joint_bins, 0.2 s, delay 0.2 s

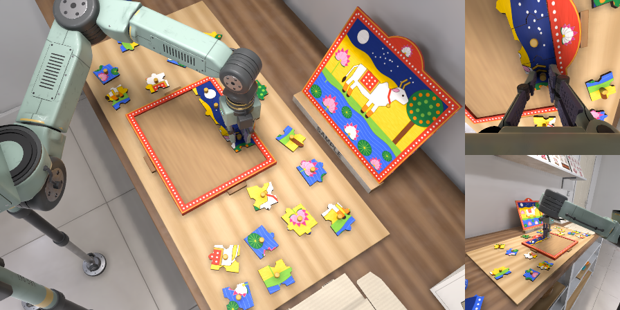R joints -51 109 88 108 71 86 -135, 691 -44 866, 0 0 -100, 98 -21 0, 22. Torso joints 592. Base. Camera 406 -505 1764, 24 41 -88, 87 -50 0

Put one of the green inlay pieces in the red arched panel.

127 130 125 119 125 133 136 106 128 128 128 128
